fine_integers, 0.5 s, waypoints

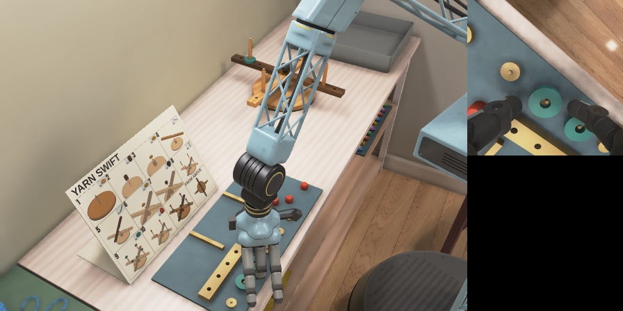R 329 587 41, 0 0 -100, -81 59 0, 53, tips 0 -40 175, 30 121 160, 0 37 178, -30 123 158. Base. Camera -171 1125 1006, 55 -52 -65, -69 -73 -1
32943,58675,4105,14275,-27974,-53,5322,0,-3952,17540,3034,12134,15999,0,3700,17776,-3034,12319,15841,0,0,0

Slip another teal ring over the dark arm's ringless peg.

32857,58650,3024,14235,-28070,2,3018,0,-2767,17452,3034,12187,15991,0,2077,17534,-3034,11989,16097,1,0,2
